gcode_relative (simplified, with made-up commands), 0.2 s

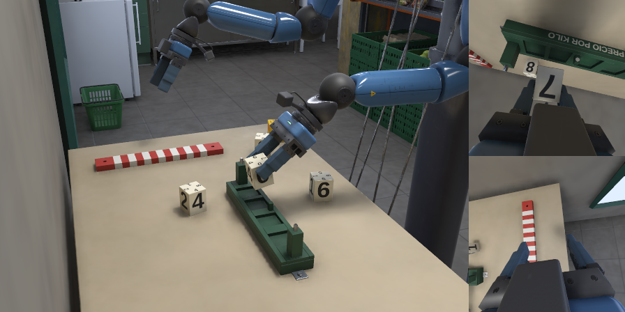R 640 -273 178, 54 11 -84, 7 -99 -8, 78. L 521 172 114, 75 -4 -66, 0 100 -6, 47. Base. Camera 868 1059 579, -28 -86 -42, -95 32 -1

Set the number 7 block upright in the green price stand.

T2 G91 G1 X6.6 Y6.6 Z-20.3 A7.3 B-3.5 C-0.5 S32.7
